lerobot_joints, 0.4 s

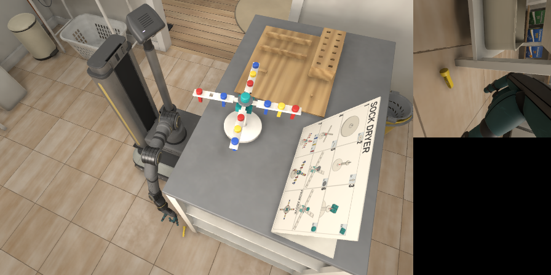R joints 80 70 -3 95 -63 -41 -36, 213 -459 146, 3 -62 -79, 98 16 -9, 61, tips 13 -11 103, 13 89 104, 5 36 62. Torso joints 20. Base. Camera 646 -605 1717, -26 43 -87, 91 40 -7
{"j1.pos": 79.9, "j2.pos": 69.6, "j3.pos": -3.2, "j4.pos": 94.9, "j5.pos": -62.7, "j6.pos": -40.6, "j7.pos": -35.7, "grip.pos": 75, "thumb_x.pos": 13.2, "thumb_y.pos": -10.5, "thumb_z.pos": 103.3, "index_x.pos": 12.8, "index_y.pos": 89.0, "index_z.pos": 103.8, "middle_x.pos": 5.0, "middle_y.pos": 36.4, "middle_z.pos": 62.2, "t1.pos": 20.4, "forward.pos": 0.0, "left.pos": 0.0, "turn_left.pos": 0.0}

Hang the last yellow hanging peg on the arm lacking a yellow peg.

{"j1.pos": 79.4, "j2.pos": 72.5, "j3.pos": -3.6, "j4.pos": 93.3, "j5.pos": -74.5, "j6.pos": -46.8, "j7.pos": -29.9, "grip.pos": 75, "thumb_x.pos": 13.2, "thumb_y.pos": -10.6, "thumb_z.pos": 103.2, "index_x.pos": 13.3, "index_y.pos": 88.5, "index_z.pos": 103.9, "middle_x.pos": 5.1, "middle_y.pos": 36.2, "middle_z.pos": 62.1, "t1.pos": 20.3, "forward.pos": 0.0, "left.pos": -0.2, "turn_left.pos": 0.0}
